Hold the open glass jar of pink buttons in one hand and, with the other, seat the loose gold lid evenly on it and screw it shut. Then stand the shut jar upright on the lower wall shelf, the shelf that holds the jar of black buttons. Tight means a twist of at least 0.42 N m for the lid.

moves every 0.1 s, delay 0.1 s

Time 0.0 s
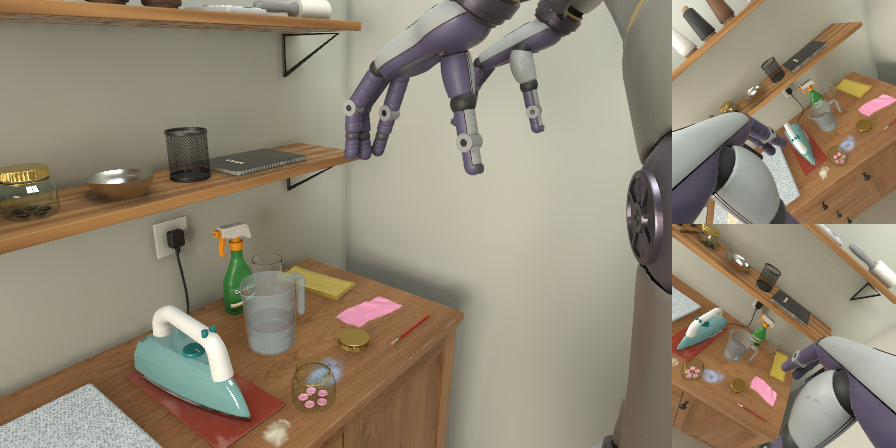C520 R562524441499600500425500567106t516488636i528615637m506616638r482616634 L521525375499600500575500434106t517512636i528385637m506384638r482384634

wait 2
Lr501510502
Lr504541499
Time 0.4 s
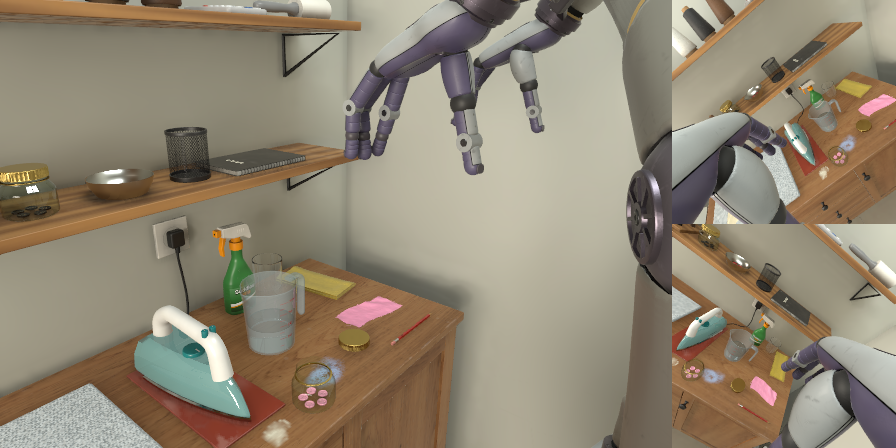C520 R562524441499600500425500567106t516488636i528615637m506616638r482616634 L521525375499600500575500434106t517512636i528385637m506384638r482384634

Lr506569479
Lr505567459
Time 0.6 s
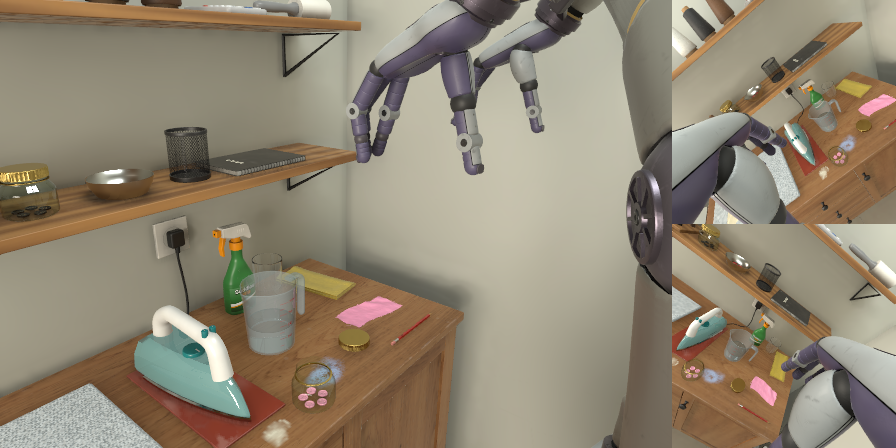C520 R562524441499600500425500567106t516488636i528615637m505616638r482616634 L521525375499600500575500434106t517512636i528385637m506384638r485413635

Lr503539464
hold
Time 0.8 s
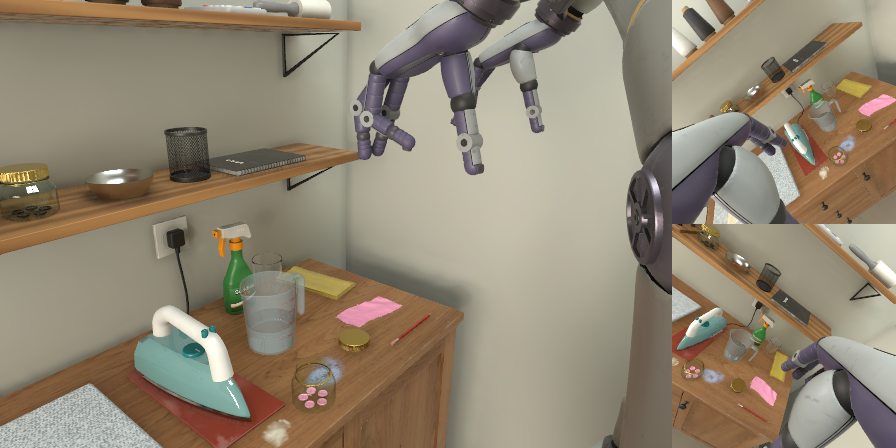C520 R562524441499600500425500567106t516488636i528615637m505616638r482616634 L521525375499600500575500434106t517512636i528385637m506384638r489461606

Lr500505490
Lr500503492
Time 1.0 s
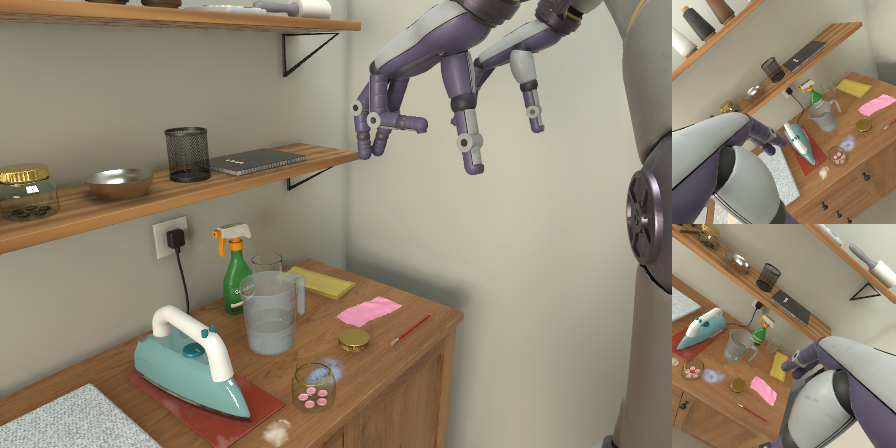C520 R562524441499600500425500567106t516488636i528615637m505616638r482616634 L521525375499600500575500434106t517512636i528385637m505384638r489467596

L499505504t500495501i500505501m500505500
L496513509
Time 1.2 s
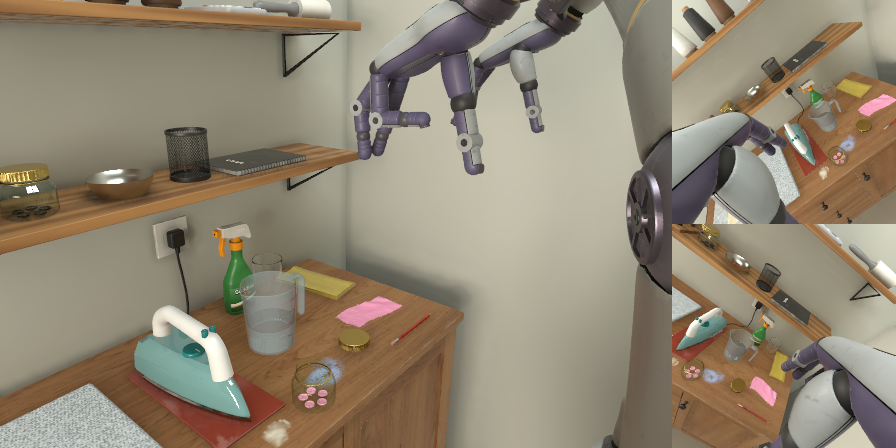C520 R562524441499600500425500567106t516488636i528615637m505616638r482616634 L521525376499600500575500434106t517512636i528385637m506385638r489469590

L493525518t500495501i499505500m500505500r500500499
L490537526t500497501i500501500m500501500r500500499
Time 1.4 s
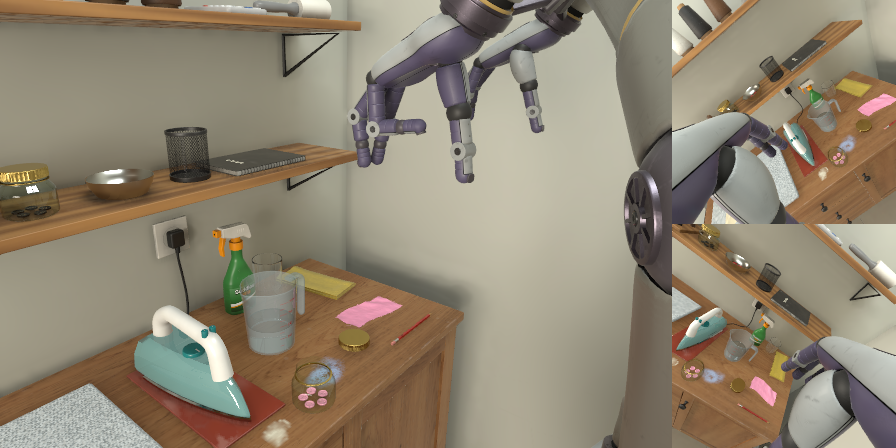C520 R562524441499600500425500567106t516488636i528615637m505616638r482616634 L520529378499600499575500434102t517508637i528390638m505389638r489469589

L489544532500501500500t500492501i500502500m500503500r500501497
L489547534t500498500r500500499
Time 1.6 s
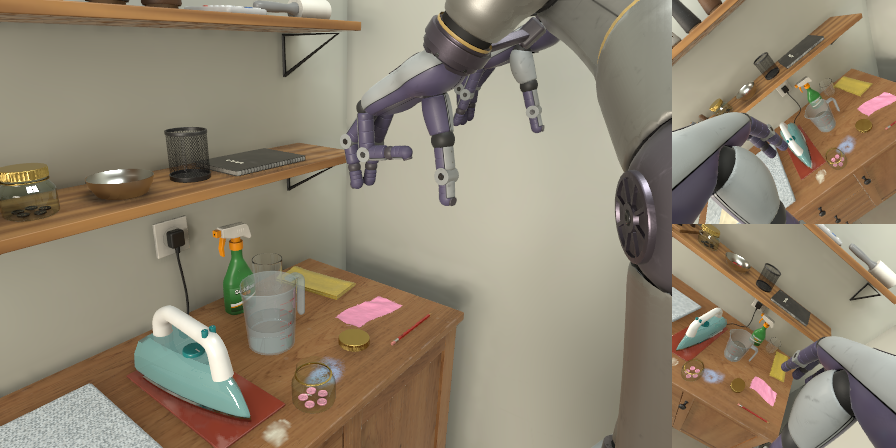C520 R562524441499600500425500567106t516488636i528615637m505616638r482616634 L517537384500600499575500434099t517506637i528391638m505390638r489469588

L489548536501501500500t500497500i500503500m500503500
L488549538t500492501i500506501m500506500r500501496
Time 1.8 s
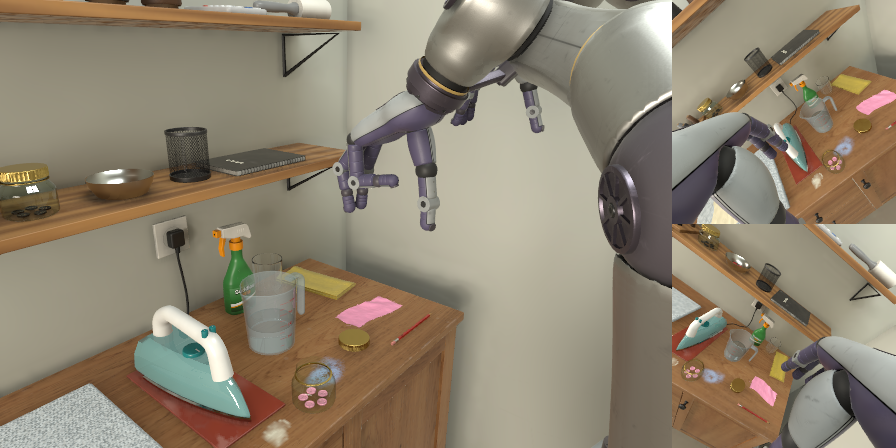C520 R562524441499600500425500567106t516488636i528615637m505616638r482616634 L515548392500600499574499433094t517503637i528392638m505392638r489470587

L489548539501501500500t500502499i500499500m500501500r500500501
L490547539m500498500
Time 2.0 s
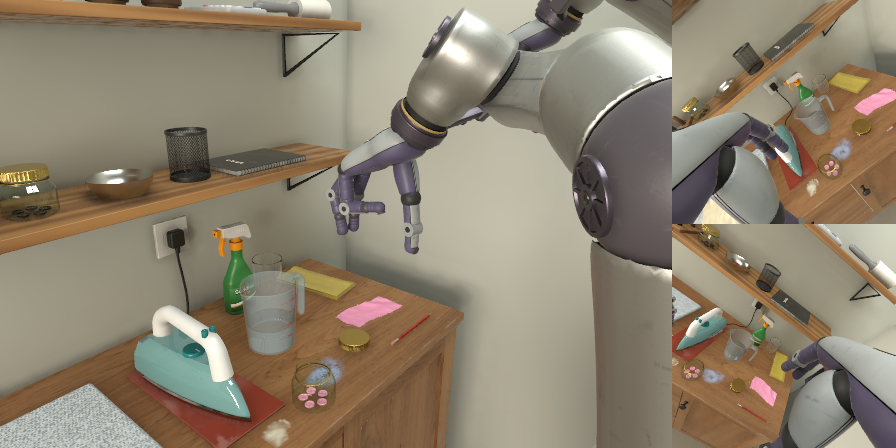C520 R562524441499600500425500567106t516488636i528615637m505616638r482616634 L512558400500600499574499432087t517498638i527396639m505395638r489470585

L490546540501501500500i500497499m500497500
L491547541
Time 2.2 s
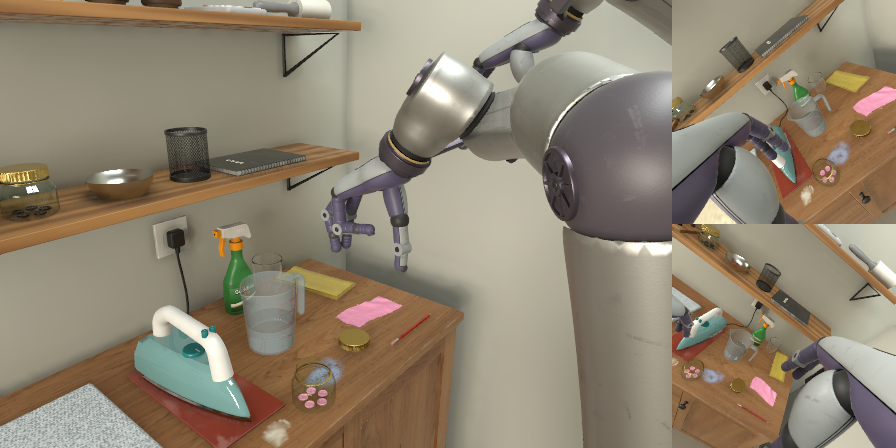C520 R562524441499600500425500567106t516488636i528615637m505616638r482616634 L510568408500600499573499432094t517503637i528393638m505393638r489470588

L492546543501502500500t500501500
L493544544
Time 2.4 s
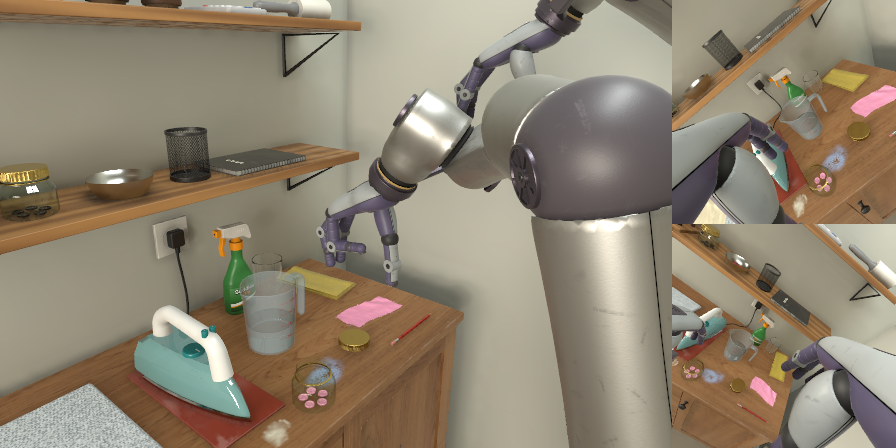C520 R562524441499600500425500567106t516488636i528615637m505616638r482616634 L508578417500600499573499431096t517505636i528392638m506392638r489470588

L494542545
L497541547502501501500
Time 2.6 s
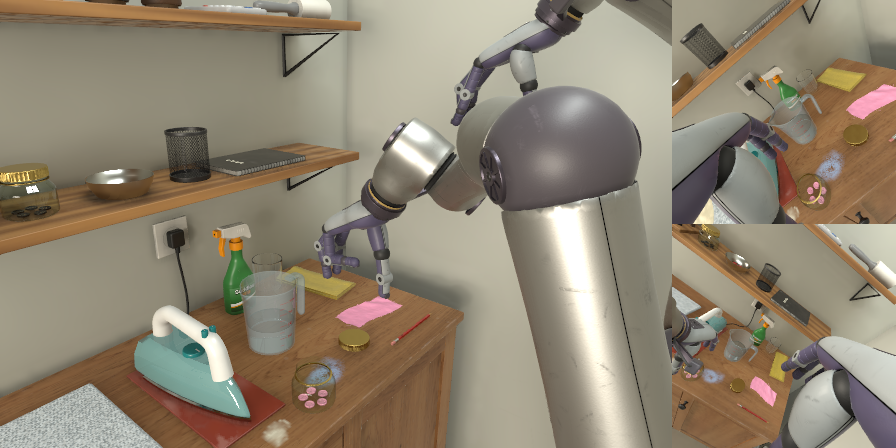C520 R562524441499600500425500567106t516488636i528615637m505616638r482616634 L507588427501600498572499430096t517505637i528392638m506392638r489470588

L498538549
L500536551501501500500
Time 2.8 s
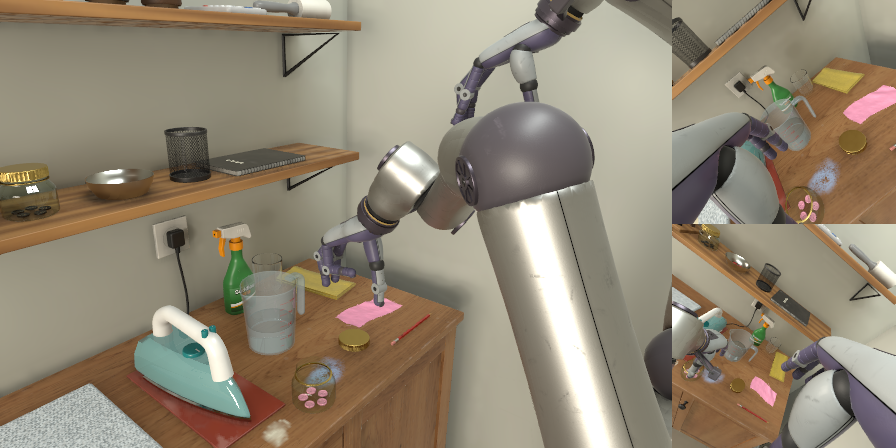C520 R562524441499600500425500567106t516488636i528615637m506616638r482616634 L506596437500600499571499430096t517505637i528392638m505392638r489470588

L501536552
L501538551
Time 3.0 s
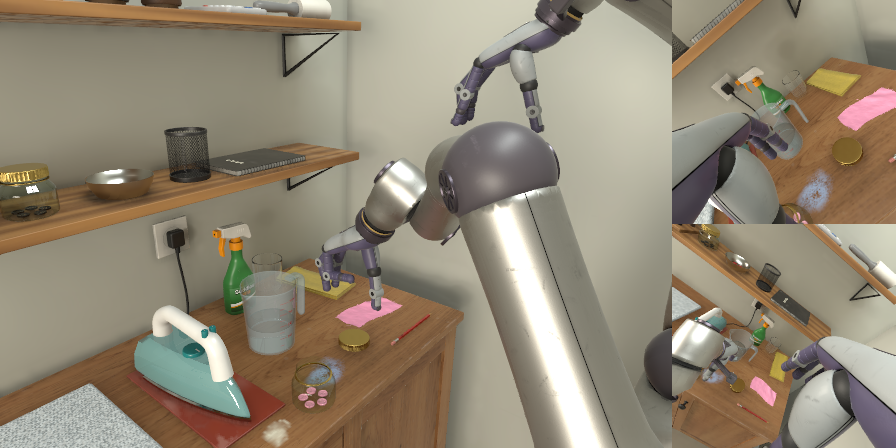C520 R562524441499600500425500567106t516488636i528615637m506616638r482616634 L506604448501600499571499429096t517505637i528392638m505392638r489470588

L502540549
L502541547
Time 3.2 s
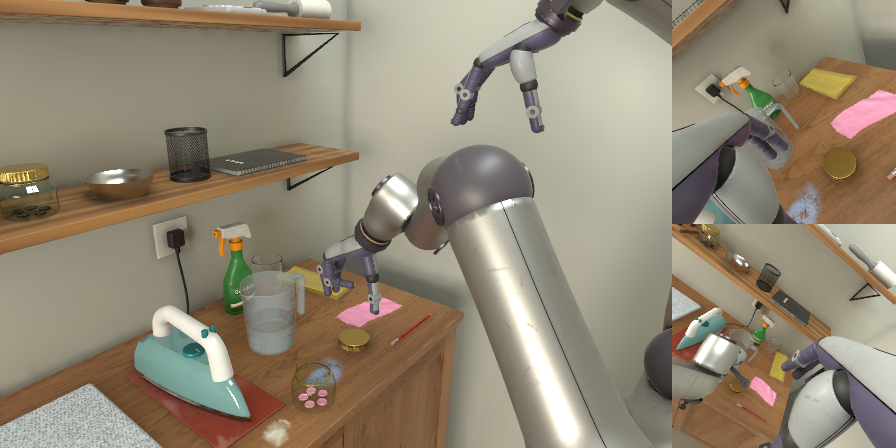C520 R562524441499600500425500567106t516488636i528615637m505616638r482616634 L506612458501600499571499429096t517505637i528392638m506392638r489470588

L502540541
L502536532
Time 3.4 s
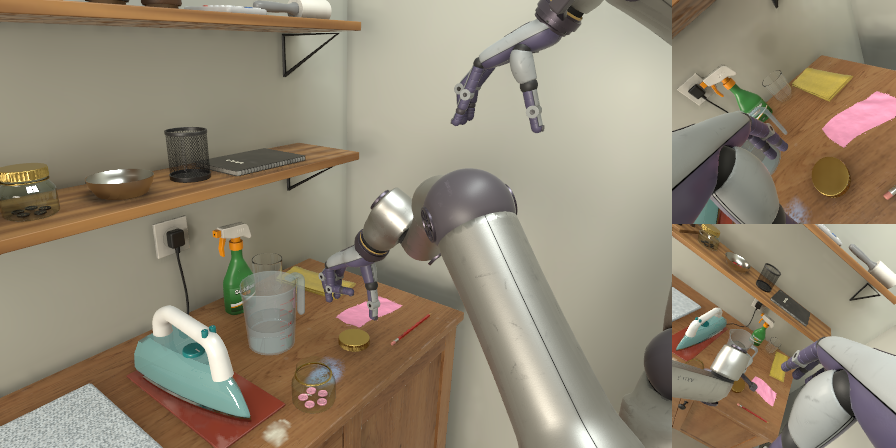C520 R562524441499600500425500567106t516488636i528615637m506616638r482616634 L507621468501600499570499429096t517505637i528392638m505392638r489470588

L502527521
L502519514
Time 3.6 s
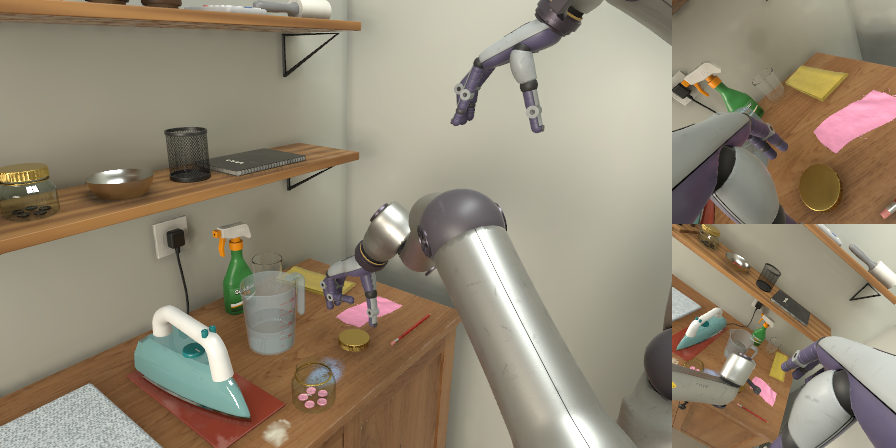C520 R562524441499600500425500567106t516488636i528615637m506616638r482616634 L507629473501600499571499429096t517505637i528392638m506392638r489470588

L501510507
hold
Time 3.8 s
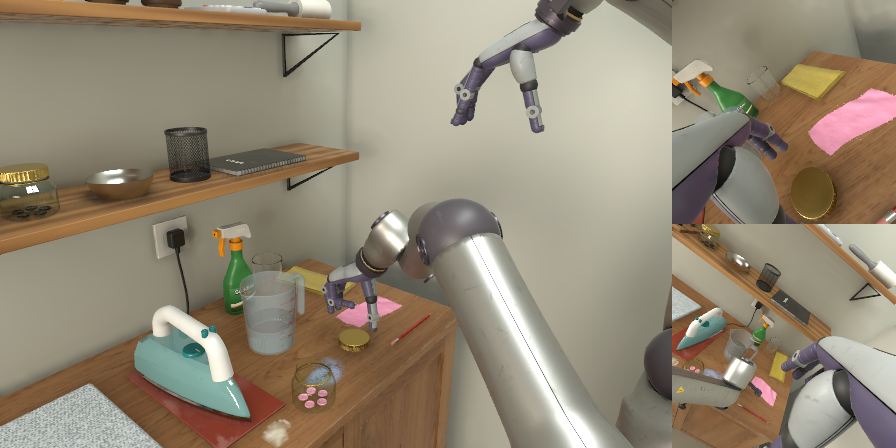C520 R562524441499600500425500567106t516488636i528615637m506616638r482616634 L507632476500600499571499429096t517505637i528392638m506392638r489470588

hold
hold
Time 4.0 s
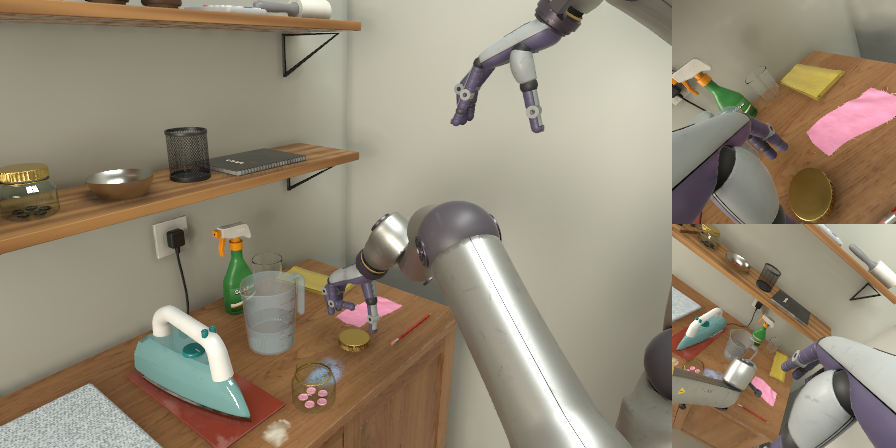C520 R562524441499600500425500567106t516488636i528615637m505616638r482616634 L508633476500600500571500429096t517505637i528392638m505392638r489470588

hold
L500506501t500496500i500504500m500503500
L501512501t500494500i499506500m500505500
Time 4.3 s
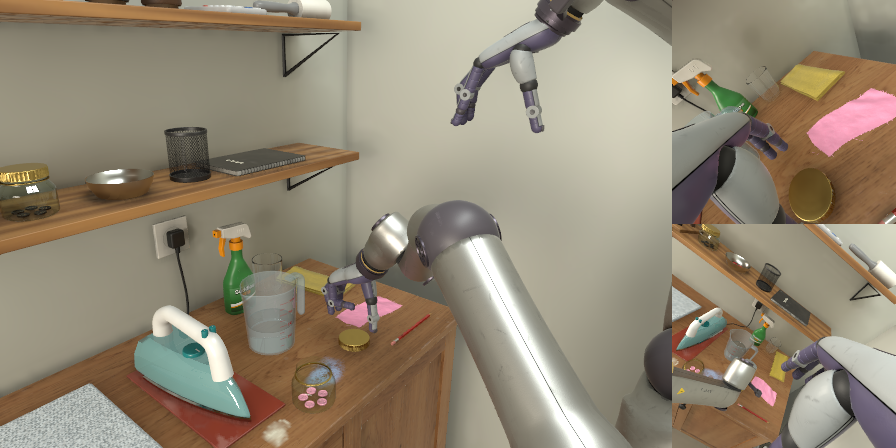C520 R562524441499600500425500567106t516488636i528615637m506616638r482616634 L507633476500600500571500429096t517505637i528392638m506392638r489470588

L501519501t500494500m500505500
L501522501t500496500i500504500m500505500
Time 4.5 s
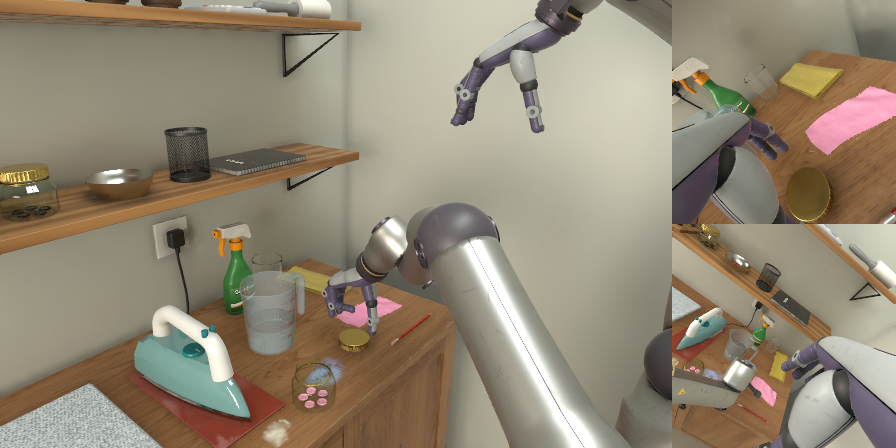C520 R562524441499600500425500567106t516488636i528615637m505616638r482616634 L508635476500600500571500429089t517501637i527396638m506395638r489470588

L501522501t500496500m500502500
L501517501t500491501i500505501m500504500r500501496
